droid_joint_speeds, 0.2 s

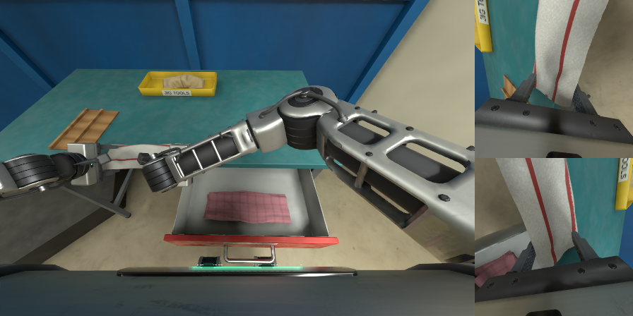R joints 77 -17 -112 83 38 -86 25, 408 149 864, 67 0 -74, 74 -2 67, 68. L joints 90 92 -127 117 -155 28 -25, 413 412 864, 67 -1 -74, -74 2 -67, 68. Torso joints 436. Base. Head 0 55. Camera 112 0 1298, 57 0 -82, 0 -100 0

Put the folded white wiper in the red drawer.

[0.06, 0.02, 0.07, 0.08, 0.04, -0.06, -0.02, 0.44, 0.03, 0.10, 0.11, 0.08, 0.27, 0.07, -0.29, 0.45, 0.000, 0.000, 0.000, 0.00, 0.00, 0.00]
